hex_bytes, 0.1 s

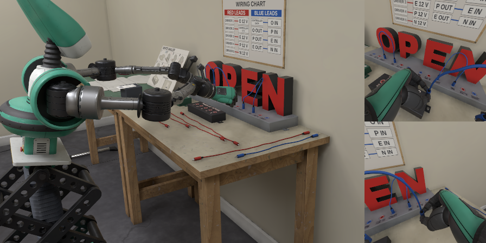R 187 446 1605, 30 68 67, 95 -16 -25, 0, tips 13 36 124, 16 58 126, 6 45 63, -10 43 56, -22 42 51. L 123 446 1738, 63 71 -31, -43 -1 -90, 0, tips 14 -37 123, 16 -58 125, 6 -45 63, -10 -43 56, -22 -42 51. Base. Camera 578, -2 31 95, 100 6 0

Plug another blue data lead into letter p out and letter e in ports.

800800800800800800FFF7F47CC81A7F283381A800800800800800800800800800800800800800800800FFF80084081A7F37C081A800800800800800800800800800800800800
